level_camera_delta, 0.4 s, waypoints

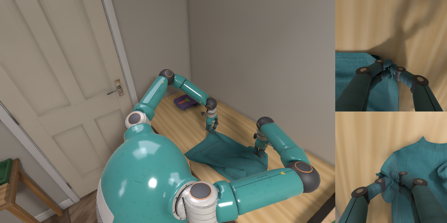R 415 811 638, 13 99 9, -78 16 -61, 0, tips 0 -8 145, 12 5 146, -12 5 146. L 204 832 874, 10 99 9, 79 -14 60, 0, tips 0 5 145, 12 -5 147, -12 -7 145. Base. Camera 1654, -7 59 80, 99 12 0

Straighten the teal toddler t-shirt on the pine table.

R464498475511515486500t500528482i500478488m500478487 L473497482515501483500t500471480i500526485m500521489 B500500500
